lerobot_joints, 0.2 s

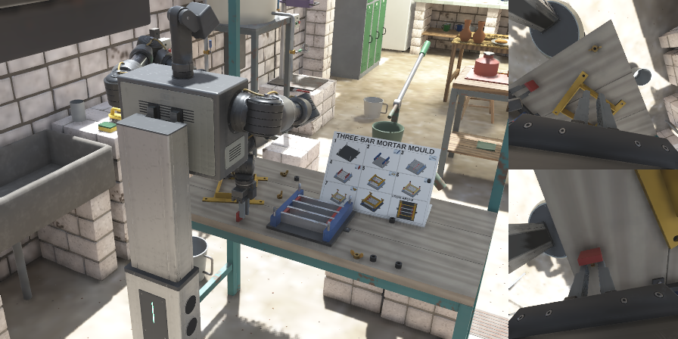R joints 78 -2 -128 109 -57 -24 -71, 323 -56 895, 0 0 -100, 100 -1 0, 18. L joints 98 29 -113 129 -71 -6 145, 399 200 1072, 0 0 -100, 68 73 0, 14. Torso joints 916. Base. Camera -1230 -915 1933, 80 42 -43, 47 -88 1
{"right_j1.pos": 77.5, "right_j2.pos": -1.6, "right_j3.pos": -128.2, "right_j4.pos": 109.4, "right_j5.pos": -57.5, "right_j6.pos": -23.8, "right_j7.pos": -71.0, "right_grip.pos": 16, "left_j1.pos": 97.7, "left_j2.pos": 29.0, "left_j3.pos": -112.7, "left_j4.pos": 128.7, "left_j5.pos": -71.0, "left_j6.pos": -6.1, "left_j7.pos": 144.6, "left_grip.pos": 13, "t1.pos": 916.3, "forward.pos": 0.0, "left.pos": 0.0, "turn_left.pos": 0.0}

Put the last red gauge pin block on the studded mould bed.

{"right_j1.pos": 75.1, "right_j2.pos": -0.8, "right_j3.pos": -126.6, "right_j4.pos": 107.6, "right_j5.pos": -58.9, "right_j6.pos": -24.9, "right_j7.pos": -73.0, "right_grip.pos": 16, "left_j1.pos": 97.8, "left_j2.pos": 29.0, "left_j3.pos": -112.6, "left_j4.pos": 128.8, "left_j5.pos": -71.1, "left_j6.pos": -6.0, "left_j7.pos": 144.7, "left_grip.pos": 13, "t1.pos": 915.4, "forward.pos": -0.2, "left.pos": 0.0, "turn_left.pos": 0.0}
